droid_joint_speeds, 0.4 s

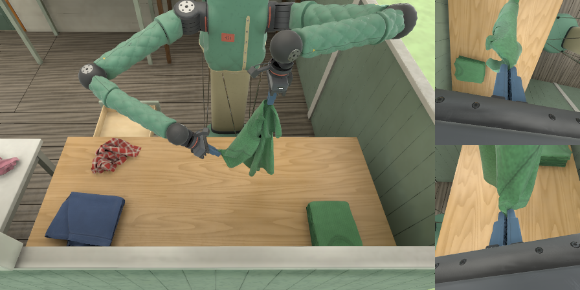R joints 76 54 -84 111 114 -49 -61, 728 -106 1119, 0 75 -66, 97 16 18, 2. L joints 119 35 -96 101 116 -93 -24, 728 73 1440, 0 -4 -100, -100 1 0, 2. Torso joints 814. Base. Camera 1387 -121 2116, -57 1 -82, 2 100 1

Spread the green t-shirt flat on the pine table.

[-0.06, -0.08, -0.05, -0.02, -0.02, 0.19, 0.15, 0.78, 0.02, -0.03, -0.02, -0.01, -0.02, -0.07, 0.01, 0.97, 0.000, 0.000, 0.000, 0.000]
